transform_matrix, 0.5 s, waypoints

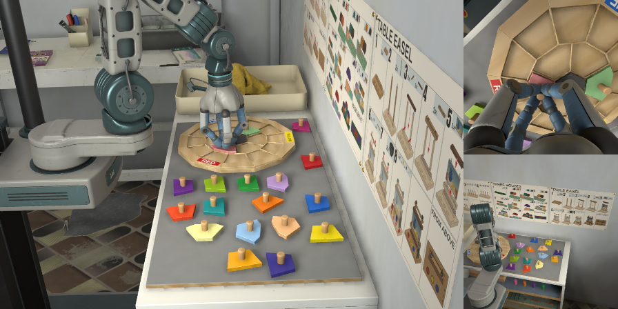R 445 115 48, 3 2 -100, 98 20 3, 8, tips 0 -13 157, 13 0 157, 0 14 157, -14 0 157. Base. Camera 490 -1137 655, -2 89 -46, 100 1 -3
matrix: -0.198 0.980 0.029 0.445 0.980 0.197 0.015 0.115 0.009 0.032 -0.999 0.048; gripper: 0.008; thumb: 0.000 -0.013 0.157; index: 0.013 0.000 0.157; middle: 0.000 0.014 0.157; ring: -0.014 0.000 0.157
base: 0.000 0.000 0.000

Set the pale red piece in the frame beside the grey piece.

matrix: -0.197 0.980 0.040 0.445 0.980 0.196 0.035 0.115 0.026 0.046 -0.999 0.047; gripper: 0.013; thumb: 0.000 -0.016 0.157; index: 0.017 0.000 0.157; middle: 0.000 0.017 0.157; ring: -0.017 0.000 0.157
